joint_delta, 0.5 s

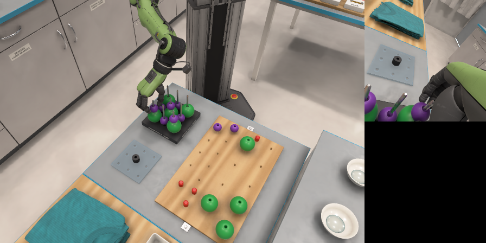R joints -9 37 101 -82 84, 390 -452 85, 4 1 -100, 28 -96 0, 29, tips 15 25 124, 23 70 125, 6 68 124, -10 43 56. Torso joints 844. Base. Camera 1054 -571 843, -59 20 -79, 33 94 0

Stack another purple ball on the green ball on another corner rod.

R510500509467517503t500498500i501501500m500502501r500498507 B500500500
